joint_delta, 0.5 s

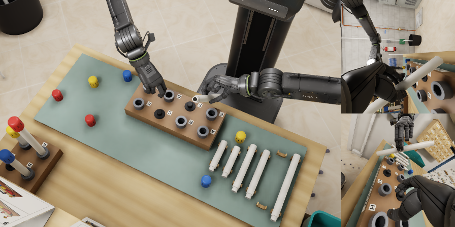R joints 61 65 -71 111 92 -53 -28, 466 -201 114, 1 0 -100, 39 92 0, 42, tips 13 12 104, 20 67 105, 5 67 105, -8 34 56, -18 33 50. L joints 74 47 -91 121 75 -21 -54, 446 -18 163, 59 -43 -69, 43 88 -18, 17, tips 13 -24 105, 20 -53 106, 6 -54 105, -8 -36 48, -18 -35 44. Torso joints 739. Base. Camera 996 155 1155, -40 -23 -89, -45 89 -3

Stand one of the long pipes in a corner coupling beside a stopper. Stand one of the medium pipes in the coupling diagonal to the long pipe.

R452607553382743340038499t500500500i500500500m500500500l500500500 L475290543361297557503485t501490497i498506498m500503499r500500500l500500500 B500500500
